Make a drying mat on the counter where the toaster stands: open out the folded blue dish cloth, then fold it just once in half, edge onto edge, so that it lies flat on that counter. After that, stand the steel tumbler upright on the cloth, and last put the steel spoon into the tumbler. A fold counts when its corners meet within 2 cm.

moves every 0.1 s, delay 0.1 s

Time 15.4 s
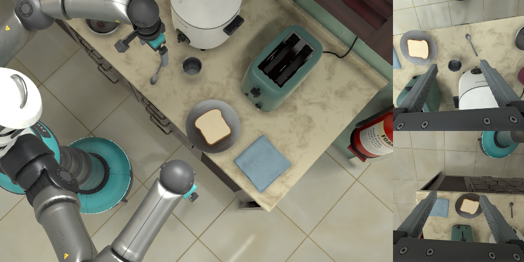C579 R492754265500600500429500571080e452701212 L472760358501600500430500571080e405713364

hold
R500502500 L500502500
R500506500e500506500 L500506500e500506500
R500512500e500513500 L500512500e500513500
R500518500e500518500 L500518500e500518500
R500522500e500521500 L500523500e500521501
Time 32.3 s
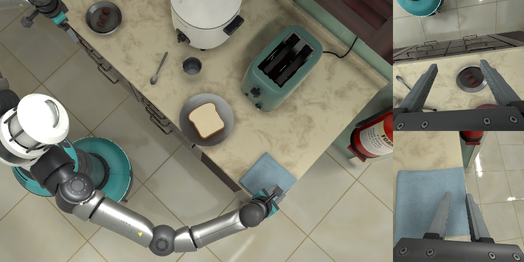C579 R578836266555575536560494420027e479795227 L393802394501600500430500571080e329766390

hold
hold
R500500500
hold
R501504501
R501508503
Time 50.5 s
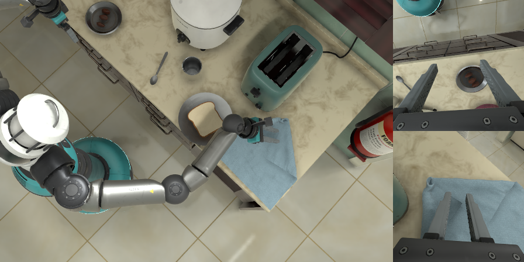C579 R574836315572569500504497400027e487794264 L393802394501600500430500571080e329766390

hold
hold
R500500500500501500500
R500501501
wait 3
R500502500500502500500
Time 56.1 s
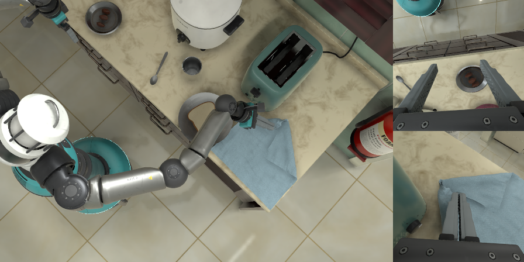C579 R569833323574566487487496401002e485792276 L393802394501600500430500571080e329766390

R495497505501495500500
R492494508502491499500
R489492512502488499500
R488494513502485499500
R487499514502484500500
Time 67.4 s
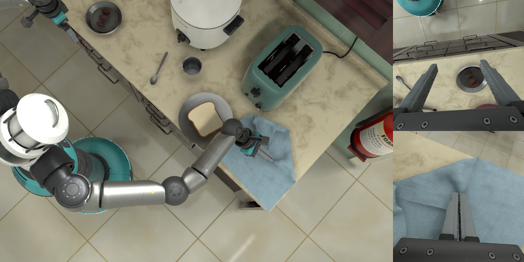C579 R571843295566569470461498408002e486796263 L393802394501600500430500571080e329766390

R506486501
R508482502
R510481503
R510483502
R506490501
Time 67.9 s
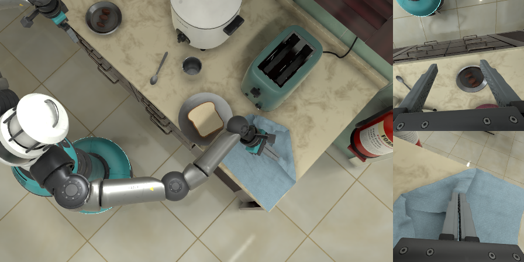C579 R575835296566570471461498408002e487792268 L393802394501600500430500571080e329766390

R502497500
hold
hold
R503497500500497498500
R507493501499494497500
R512489501499491495500
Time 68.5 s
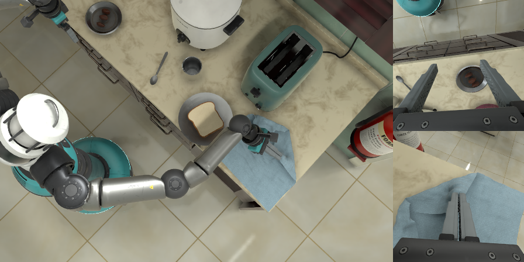C579 R576834296567569472462499407002e487792267 L393802394501600500430500571080e329766390

R515485502499488493500
R518483502499486492500
R520484503499484491500
R521487503499484491500
R522492502499484491500
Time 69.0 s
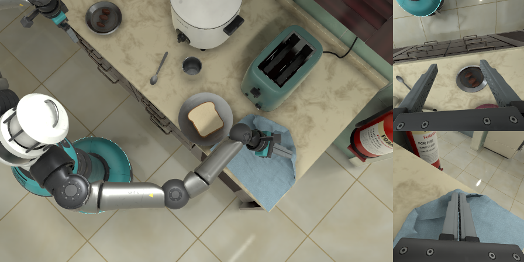C579 R585825298581557489487500401002e487791258 L393802394501600500430500571080e329766390

R526499501500485490500
R528506501500485489500
R526513501500486490500
R521518500501487492500
R509527499500492499500
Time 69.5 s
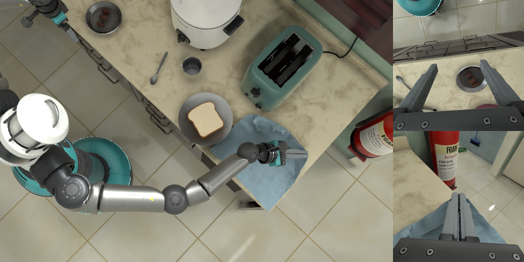C579 R599827298590541512513500401002e487796258 L393802394501600500430500571080e329766390

R497533497499497507500
R491529499498499509500
R492522498499500507525
R495512499
hold
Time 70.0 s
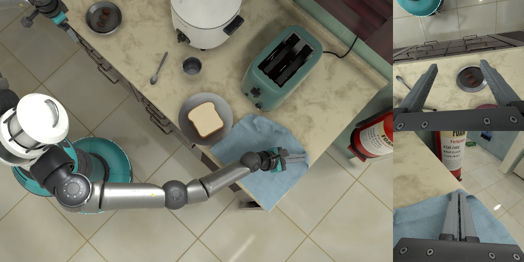C579 R598841297586549515518500402009e486799260 L393802394501600500429500571080e329766390

R500500500500500501500
R500500500
hold
R499499500
R498492500
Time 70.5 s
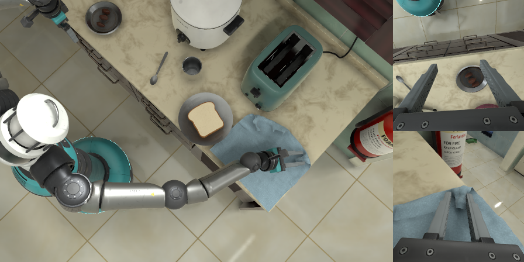C579 R598841297585550515518500402027e486799260 L393802394501600500429500571080e329766390

R495485501499500501500
R489481505499501502500
R482481511500502503500
R472487520499503505500
R464494527499505506500
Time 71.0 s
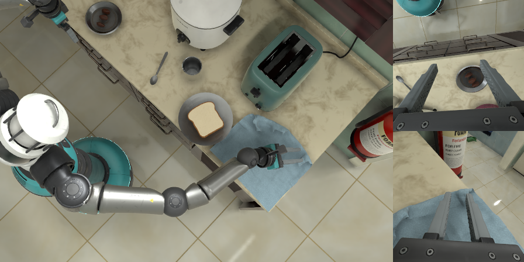C579 R591833300584553513516500401027e486794253 L393802394501600500429500571080e329766390

R460498531499506507500e501494505
R459498532499505507500e503493512
R461498531498505507500e501495515
R464499529498505506500e501495518
R472499522499504505500e500497514
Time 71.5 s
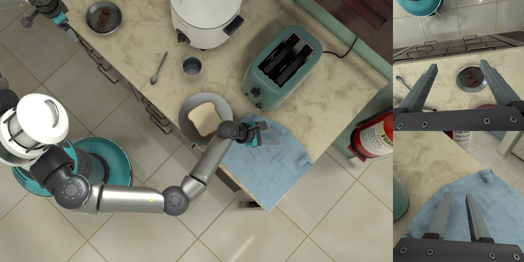C579 R572832315578563505508499400027e487792256 L393802394501600500430500571080e329766390

R481500514
R491501507500501502500
hold
hold
hold
